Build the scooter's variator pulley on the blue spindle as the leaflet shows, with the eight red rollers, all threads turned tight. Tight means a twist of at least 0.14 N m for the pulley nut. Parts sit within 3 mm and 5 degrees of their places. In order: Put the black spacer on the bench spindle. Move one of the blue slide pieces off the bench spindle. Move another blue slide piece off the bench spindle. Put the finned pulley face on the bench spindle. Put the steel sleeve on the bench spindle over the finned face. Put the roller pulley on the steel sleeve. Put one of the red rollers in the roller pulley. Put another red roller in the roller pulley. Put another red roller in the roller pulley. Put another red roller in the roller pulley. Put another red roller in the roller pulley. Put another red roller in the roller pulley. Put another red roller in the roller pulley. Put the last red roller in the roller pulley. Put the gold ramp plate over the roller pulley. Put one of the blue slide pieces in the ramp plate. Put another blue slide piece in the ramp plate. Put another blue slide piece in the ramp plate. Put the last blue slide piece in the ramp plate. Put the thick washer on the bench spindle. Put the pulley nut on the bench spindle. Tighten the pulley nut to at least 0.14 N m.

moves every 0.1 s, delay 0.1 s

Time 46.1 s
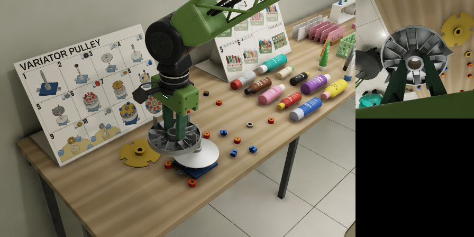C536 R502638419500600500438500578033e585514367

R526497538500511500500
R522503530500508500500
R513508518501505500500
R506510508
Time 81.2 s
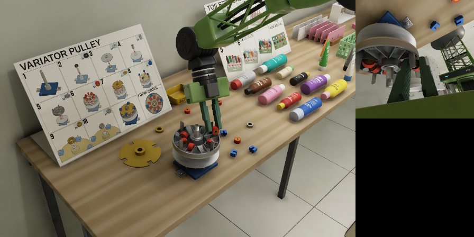C536 R527657441519584449594500535019e584541405

R500502500
R500500500
R500498501
R500490501
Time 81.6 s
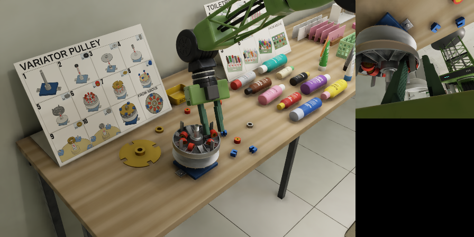C536 R527658441519584449594500535031e584542405

R498482502502501501500
R491477511508506503500
R483478522514512504497
R477483534522517505500
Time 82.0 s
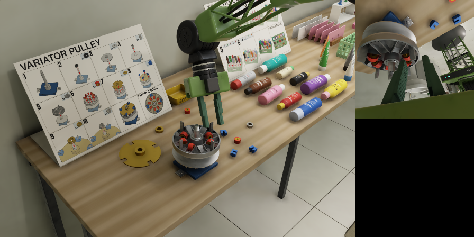C536 R526652443516586452595500531031e586538403

R477489542528521505500
R485498547531523503500
R495506550531523501500
R505514547529521499500
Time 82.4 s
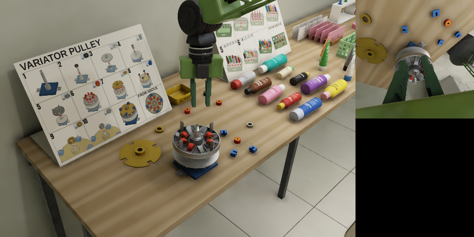C536 R518647460502599484600499503028e590530398

R512517543527519497500
R515519540524517495500
R514518538523516494500
R515518538522517493500
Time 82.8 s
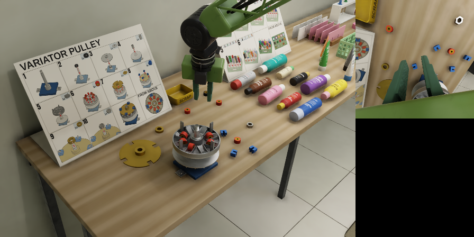C536 R522653478507597522596499474028e588530397

R517519539522518490500
R518520542523518488500
R518521542523518486500
R520520542523519485500
